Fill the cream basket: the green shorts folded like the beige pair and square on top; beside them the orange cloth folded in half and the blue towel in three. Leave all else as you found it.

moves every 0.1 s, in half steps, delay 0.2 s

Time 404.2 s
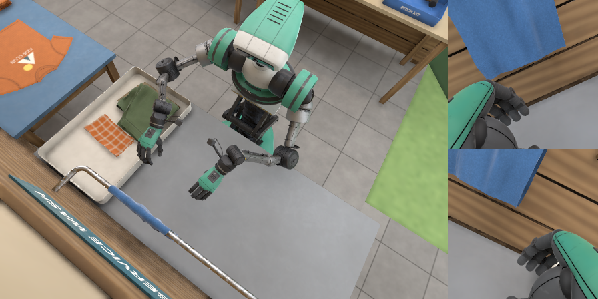C566 R439755356506590456444467424043t515518625i521576626m504576626r487576622l472578609e446756473 L486755323454588492553535578040t515480625i521425625m504425625r488424622l472421610e589772365

R483456483488504484500t500501500m500499500 L501454470510496518500
R485462483487502482500t500501500r500499500l500499500 L502464472512496519500r500501500l500501500
R488466484486502481500 L505468472513496521500
R487470485484504479500t500501500m500499500r500499500l500499500 L506468471514496522500i501501500m500501500r500501500l500501500
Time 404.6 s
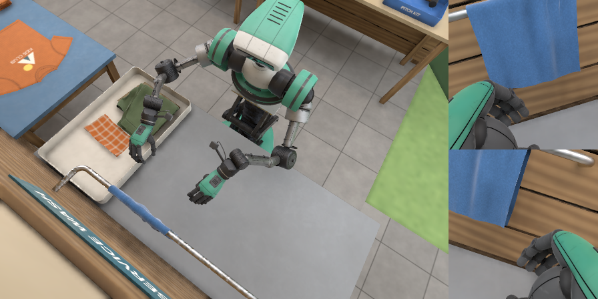C566 R436746352514585449439467428041t515519625i521574626m504575625r487576622l472578609e446754470 L486746318445583497547534581040t515480625i520425625m504426625r488425622l472422609e586769363

R488468484482506476500 L509468471515494524500
R490470485482506473500i500499500r500499500l500499500 L510470470517494525500t500499500r500501500l500501500
R490470485481504472500 L512472468518494527500
R490470485479504473500t500501500m500499500r500499500e503506495 L512472468518494530500t500498500r500501500l500501500
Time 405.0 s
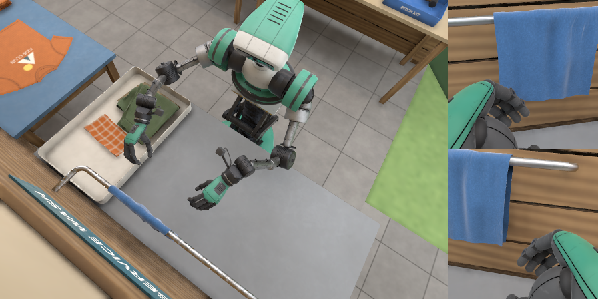C566 R434738348527574438431470434039t515519625i521574626m504574625r487575622l472577609e447755466 L487738311430572504538531587040t515481625i521426625m504426625r488426622l472423609e585768363

R490472485478506472500e503508495 L512474468518494530500t500499500i500501500
R490474485479506470500i500499500m500499500r500499500l500499500 L512474468521494530500l500501500
R492476485479504470500 L512474468521494530500m500501500
R492476485476504470500t500501500m500499500r500499500 L513476470519494531500t500499500r500501500
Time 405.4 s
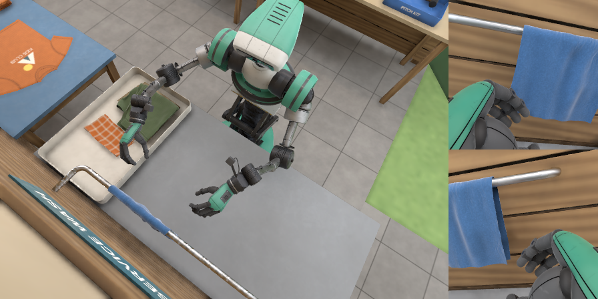C566 R432733345537559428424474440038t515520625i521573626m504573625r487574622l472576609e448756465 L488733305418557510529526592038t515479625i521427625m504426625r488426622l472424609e584769364

R491478484479506470500l501499500 L513480470518494530500i500501500m500501500
R493478483479506470500t500502500i500499500 L510480470519494528500r500501500l500501500
R493480483479504473500 L508482469519494528500m500501500
R495484483480504475500m500499500r500499500l500499500 L509482471518494527500t500499500r500501500e494500502
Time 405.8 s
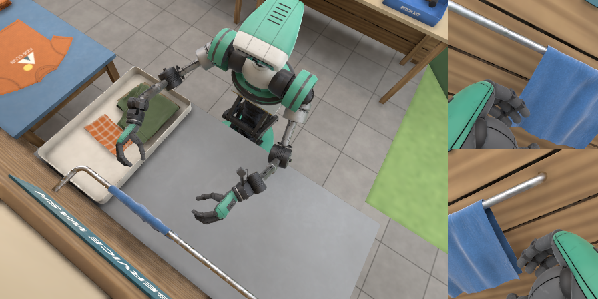C566 R430726341545535418417484447036t516521625i521572626m504572625r488573622l473575609e451760462 L490727298407534513520516597036t515479625i521428625m504428625r488427622l472425609e582771366

R493484483483504475500 L506486473517496525500i500501500m500501500e505496496
R494484481485504476500i500499500l500499500 L505484472514496522500t500499500i499500500l500501500e509494492
R494486481484504479500 L502488472513496521500i500501500m500501500e502494496
R494490478487504482500t499501500m500499500r500499500l500499500 L502490472512496519500t500499500r500501500l500501500
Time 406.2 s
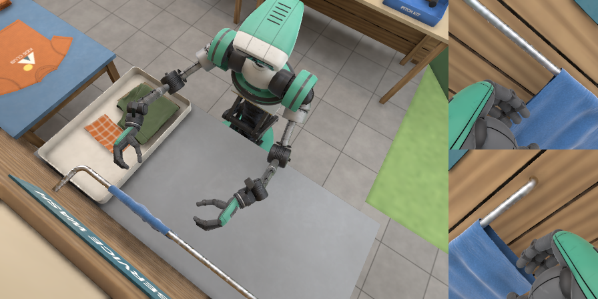C566 R429723337548518414414492450034t516522625i521571626m504571625r488572622l473574609e453762459 L491723293402517513515508599035t515478625i521428625m504428625r488428621l472426609e581770366

R493492480490504485500 L499490474510496515500t500494499i500502500m500501500
R493492480491502489500i500499500l500499500 L496494477508496512500t500499500i499500500l500501500
R493494480493502492500 L491494478505498509500i500501500
R493496477496502495500 L489496478e498480489
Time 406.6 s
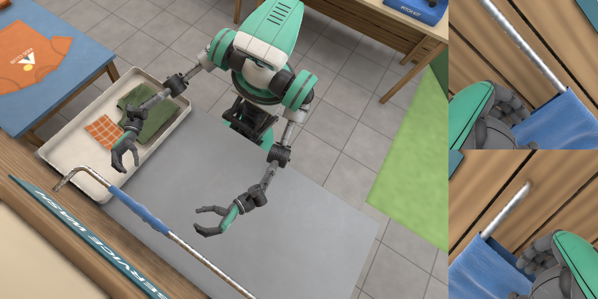C566 R427720333547504412412498453033t515523625i521571626m504570625r488571622l473573609e456763454 L491721287401504512512501599030t515475624i521430625m504430625r488429621l472427609e581769365

R490498474 L485496476501500502500e504472483
R489498470 L482500473e498470486
R488498465500500500500 L475500474
R487500464 L470500475
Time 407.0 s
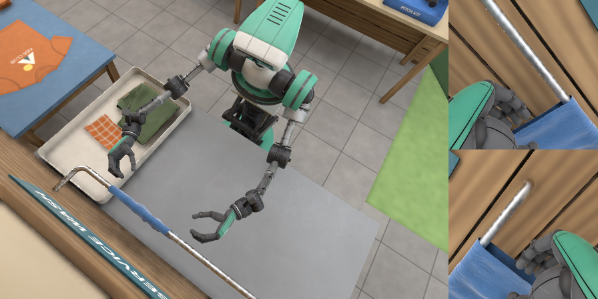C566 R425719327547500412412499453032t515523625i521570626m504570625r488571622l473573609e457761450 L488720282401500511511500599031t515476625i521430625m504430625r488429621l472427609e579764363

R488500465 L470498478e486462491
R489500470 L474498480e494462490
R493498477 L483498483e493470492
R495498486500500500500 L489498491e492480497
